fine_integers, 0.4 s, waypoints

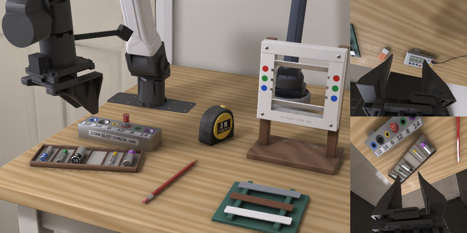R 372 -292 108, -4 3 -100, 39 92 2, 45. L 396 294 109, -1 0 -100, -1 100 0, 75. Camera 1210 193 477, -87 -33 -38, -36 93 1
37178,-29173,10789,-6139,-30372,-415,4469,39616,29434,10934,103,-31283,57,7500

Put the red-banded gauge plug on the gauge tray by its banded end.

33669,-28914,10117,-11749,-27482,-1468,3170,39617,29432,10934,102,-31283,57,7500
